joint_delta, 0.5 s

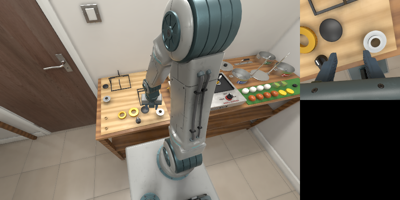R joints -2 13 5 144 -8 20 28, 367 33 109, 6 -2 -100, -23 -97 0, 46. Torso joints 546. Base. Head -14 54. Camera -6 133 727, 57 -14 -81, -24 -97 0

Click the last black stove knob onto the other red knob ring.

R386566556483468489514500 B500500500
